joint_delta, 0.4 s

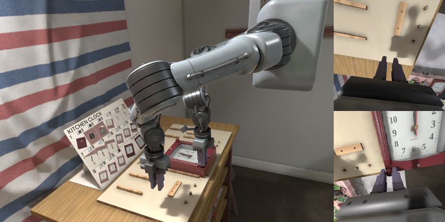R joints 71 -8 -113 92 -70 -19 12, 272 87 92, 0 0 -100, -2 -100 0, 19. L joints 81 59 -117 111 -59 -16 -132, 367 320 115, 0 0 -100, -100 1 0, 18. Torso joints 730. Base. Camera -9 960 697, 41 -83 -37, -90 -42 -6

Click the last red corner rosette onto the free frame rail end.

R491499492486511496488481 L500501500501499500500500
